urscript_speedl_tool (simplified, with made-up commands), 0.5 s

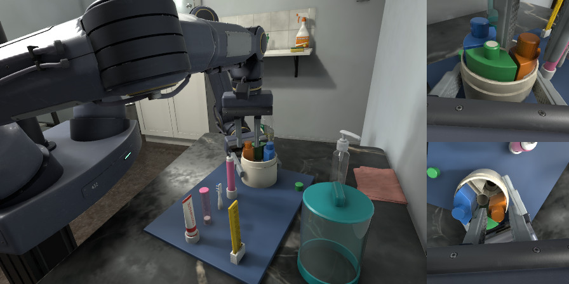R 66 255 564, 0 100 0, -99 0 13, 30. L 91 323 550, 25 26 -93, -97 0 -26, 89. Base. Camera 365, -3 41 91, 100 8 0

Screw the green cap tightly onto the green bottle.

right: speedl(in_tool([0.037, -0.079, -0.098, 0.00, -0.01, -0.79]), a=5)
right: rq_move(185)
left: speedl(in_tool([0.000, 0.000, 0.000, 0.00, 0.00, 0.00]), a=5)
left: rq_move(67)
set_base([0.000, 0.000, 0.000])
